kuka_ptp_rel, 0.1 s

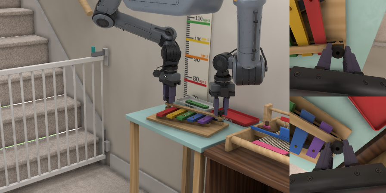R joints 12 -3 -38 77 -65 -85 -128, 343 41 71, 1 0 -100, 78 -63 1, 27. L joints 13 53 -49 103 -68 -42 108, 306 299 71, 0 0 -100, 12 99 0, 29. Torso joints 588. Base. Camera -933 -908 622, 64 71 -30, 74 -67 1

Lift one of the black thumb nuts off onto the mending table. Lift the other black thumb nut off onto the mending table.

R: PTP_REL {A1 2.65, A2 0.22, A3 -2.12, A4 -2.01, A5 -4.43, A6 2.57, A7 -5.55}
R: GRIP(0.0)
L: PTP_REL {A1 -1.70, A2 -0.50, A3 2.18, A4 0.16, A5 -0.19, A6 -0.74, A7 10.79}
L: GRIP(0.0)
